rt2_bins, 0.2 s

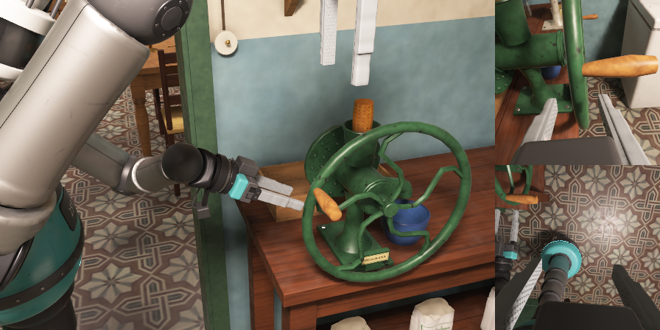R 441 -108 584, 0 0 -100, 0 -100 0, 80. L 456 114 266, 87 5 -49, 4 -100 -2, 46. Camera 195 -621 743, 21 86 -46, 97 -25 -3

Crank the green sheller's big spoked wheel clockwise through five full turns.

0 128 128 128 128 128 128 0 123 128 92 126 119 130 108
